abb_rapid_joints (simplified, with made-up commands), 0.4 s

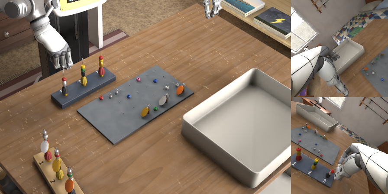R joints 97 97 -84 116 -88 56 -142, 541 -306 152, 1 7 -100, 99 14 2, 2, tips 18 37 122, 19 64 123, 7 47 74, -10 45 66. L joints 99 54 -56 100 77 -98 65, 678 135 323, 0 0 -100, -100 0 0, 104, tips 9 10 133, 25 -112 135, 6 -113 135, -11 -113 131. Torso joints 570. Camera 1686 -809 1203, -58 43 -69, 56 83 5
T_ROB_R: MoveAbsJ [96.7,96.7,-83.6,116.0,-88.5,56.2,-142.4], v10, fine, tool0;
T_ROB_R: g_MoveTo 2.2;
T_ROB_R: Set_thumb [17.5,37.2,121.9];
T_ROB_R: Set_index [18.6,64.4,123.1];
T_ROB_R: Set_middle [6.8,46.8,74.4];
T_ROB_R: Set_ring [-10.4,44.5,66.0];
T_ROB_L: MoveAbsJ [99.1,53.8,-55.5,100.0,77.1,-97.5,65.2], v10, fine, tool0;
T_ROB_L: g_MoveTo 103.7;
T_ROB_L: Set_thumb [8.8,10.0,133.1];
T_ROB_L: Set_index [24.9,-112.5,134.8];
T_ROB_L: Set_middle [6.5,-112.6,135.3];
T_ROB_L: Set_ring [-11.3,-113.2,131.3];
Set_torso [570.1];

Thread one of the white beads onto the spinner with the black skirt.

T_ROB_R: MoveAbsJ [96.0,96.7,-83.8,116.4,-89.3,55.5,-141.9], v20, fine, tool0;
T_ROB_R: g_MoveTo 0.0;
T_ROB_R: Set_thumb [17.4,39.1,121.2];
T_ROB_R: Set_index [18.8,62.1,122.3];
T_ROB_R: Set_middle [6.7,46.8,75.1];
T_ROB_R: Set_ring [-10.4,44.0,66.7];
